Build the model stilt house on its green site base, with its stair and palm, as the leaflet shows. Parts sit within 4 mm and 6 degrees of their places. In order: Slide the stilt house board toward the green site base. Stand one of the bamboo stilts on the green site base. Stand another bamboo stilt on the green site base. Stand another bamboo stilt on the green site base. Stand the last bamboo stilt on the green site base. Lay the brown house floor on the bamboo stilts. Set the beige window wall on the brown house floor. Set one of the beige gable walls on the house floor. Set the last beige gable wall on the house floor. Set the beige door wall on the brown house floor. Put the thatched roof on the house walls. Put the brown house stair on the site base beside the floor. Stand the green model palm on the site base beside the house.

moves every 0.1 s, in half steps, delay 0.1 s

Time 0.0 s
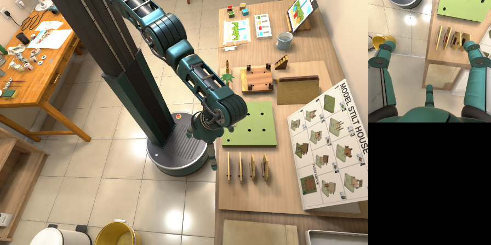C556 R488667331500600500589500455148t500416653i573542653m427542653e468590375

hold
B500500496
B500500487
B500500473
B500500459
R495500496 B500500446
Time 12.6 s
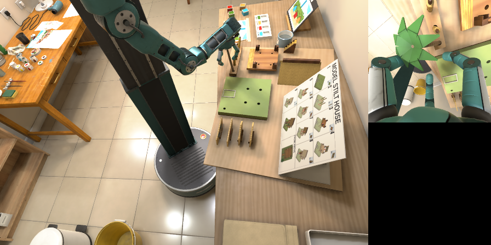C556 R511712476500600500543500410076t500452652i539523653m461522653e466655420

hold
R500498500500498500500i507504500m493504500
hold
hold
R491498498494502498500
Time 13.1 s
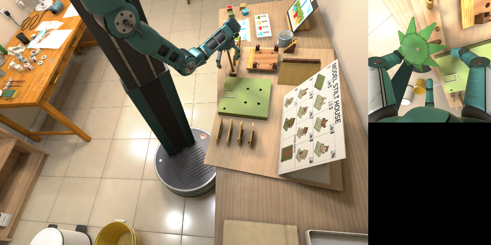C556 R511711476500600500544500410100t500442652i550529653m450529653e466655419

R482496497489502494500
R480496500486502492500
R486496502486504492500
R491500506488504493500
R497502508488502493500
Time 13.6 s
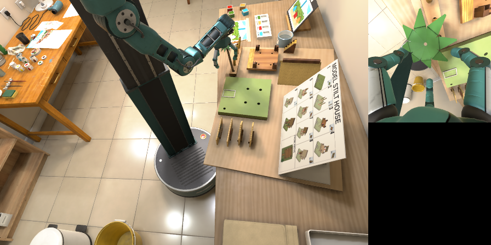C556 R507711476505599490541489409100t500442652i550529653m450529653e463656421

R504506511488502493500
R509508514488502493500
R514510518488502493500
R517510520486502492500
R525512524486502492500
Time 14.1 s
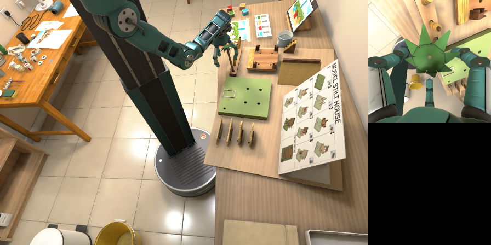C556 R510713479512597477538475411100t500442652i550529653m450529653e465652428

R529516524488502493500
R529516524490502493500
R526512522492502494500
R515506514
R506502505
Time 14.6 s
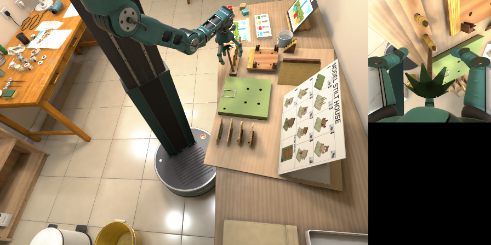C556 R517716485516594469535465413100t500442652i550529653m450529653e471643438

hold
hold
Rt500504500i498499500m502499500
Rt500506500i496498500m504498500
hold
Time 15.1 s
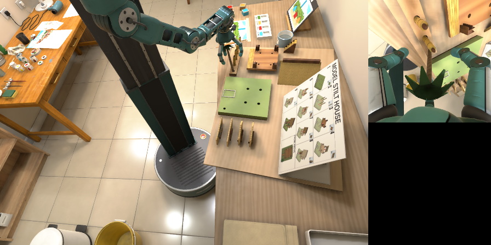C556 R517716485516594469535465413096t500445652i549528653m451528653e471643438

Rt500504500i496498500m504498500
Rt500504500i496498500m504498500
Rt500504500i496498500m504498500
Rt500505500i496498500m504498500
Rt500505500i496498500m504498500
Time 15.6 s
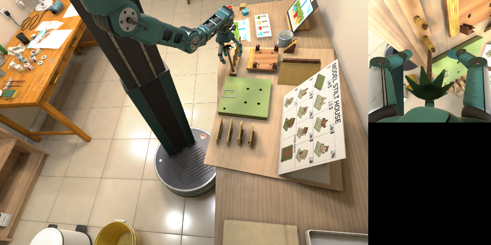C556 R517716484516594469535465413083t500451652i543525653m457525653e471643438

Rt500505500i496497500m504497500
Rt500505500i496497500m504497500
Rt500505500i496497500m504497500
Rt500505500i496497500m504497500
Rt500505500i495497500m504497500
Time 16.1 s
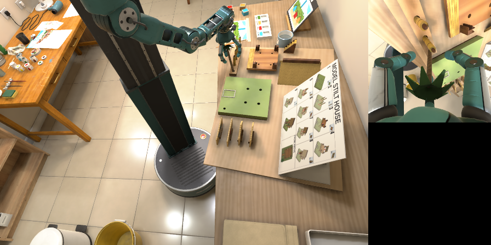C556 R517716485516594469535465413069t500459652i538522653m462522653e471643438

Rt500505500i495497500m505497500
Rt500505500i495497500m505497500
Rt500505500i495497500m505497500
Rt500505500i495497500m505497500
Rt500505500i495497500m505497500
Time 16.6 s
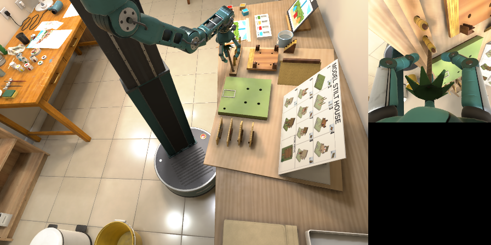C556 R517716485516594469535465413052t500467652i530517653m469518653e471643438

Rt500505500i495497500m505497500
Rt500505500i495497500m505497500
Rt500505500i495497500m505497500
Rt500505500i495497500m505497500
Rt500505500i495497500m505497500
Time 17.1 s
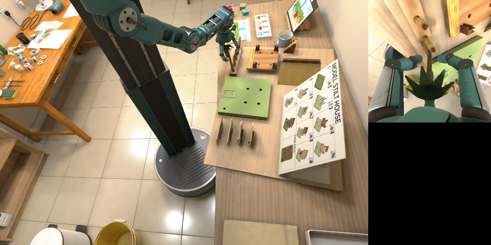C556 R517716485516594469535465413036t500475652i523513653m477513653e471643438

Rt500505500i495497500m505497500
Rt500505500i495497500m505497500
Rt500505500i495497500m505497500
Rt500505500i495497500m505497500
Rt500505500i495497500m505497500
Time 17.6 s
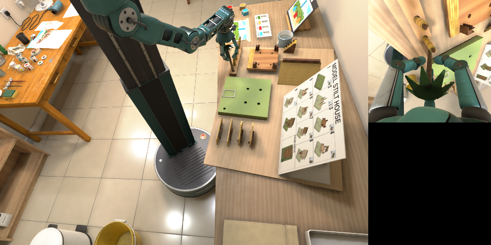C556 R517716485516594469535465413020t500483652i516509653m484509653e471643438

Rt500505500i495497499m505497499
Rt500505500i495497499m505497499
Rt500505500i495497500m505497500
Rt500501500i499500500m501500500
Rt500502498i495497497m505497497
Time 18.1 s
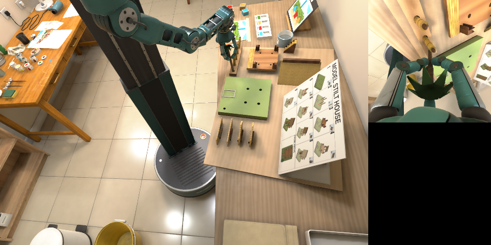C556 R517716484516594469535465413009t500489652i511507653m488507653e471643438

Rt500505497i491495494m509495494
Rt500507496i488493493m512493493
hold
Ri489494494
R500498497503500502500
R502496494508500503500
R506496489511500506500
R508496486512500507500
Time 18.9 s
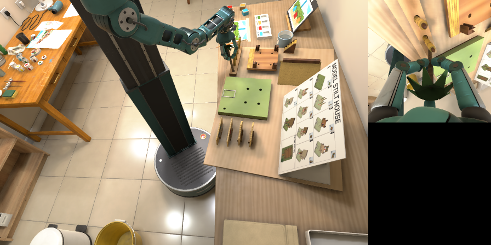C556 R517716484515595472536469412007t500490651i510506652m489506652e471645435

R510494483517500510500
R510496480522500511500
R511496478523500512500
R511498478520500513500
R510498480519500512500
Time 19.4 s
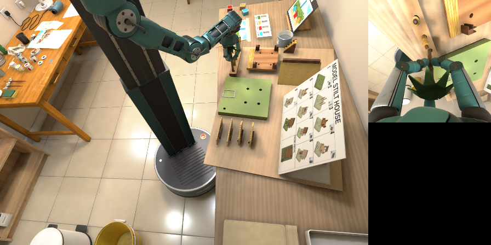C556 R519715480507599487538485408007t500490651i510506652m489506652e472648428

R508500483516500509500
R507500488512500507500
R506500492508500503500
R504502495503500502500
hold
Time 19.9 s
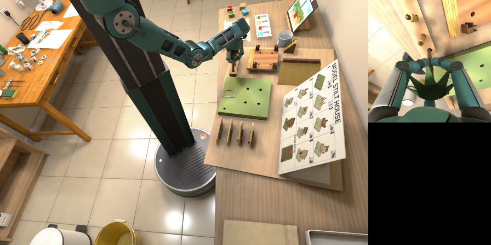C556 R521715476499600500538500408007t500490651i510506652m489506652e474650423

Ri489495493m512494493
Ri489495493m512494493
R499500502t500505498i489495494m512495494
R496500502500500497500i489495494m511495494
R495502504496500495500i489495494m511495494
R493502502495500494500i489495494m511495494
